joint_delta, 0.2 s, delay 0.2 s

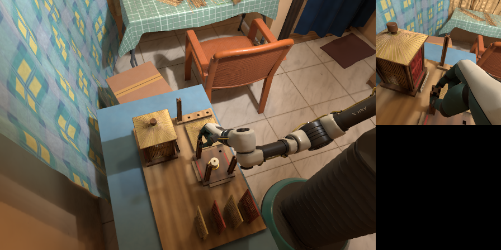R joints 32 9 71 -34 -80 105, 591 -428 200, 49 -10 -87, -16 -99 2, 4, tips 15 32 124, 16 57 125, 7 45 62, -10 42 56, -22 41 51. Torso joints 431. Base. Camera 844 -23 1100, -23 -47 -85, -91 42 1

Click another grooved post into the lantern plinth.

R488513507535516494496t503526490i505476488m500500500r500500500l501499501 B500500500
